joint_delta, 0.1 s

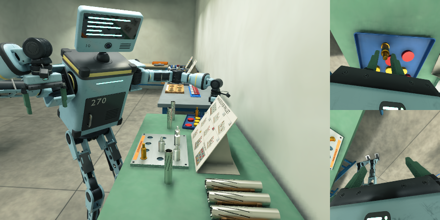R joints 144 80 -86 121 -67 114 -133, 346 -392 317, 1 1 -100, -1 -100 -1, 110. L joints 100 77 -81 67 88 -85 10, 452 655 84, -1 1 -100, 35 -94 -1, 32. Torso joints 428. Base. Camera 1167 -651 542, -64 71 -29, 73 68 2

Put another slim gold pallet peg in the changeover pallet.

L500499500499500500501468 B500500500
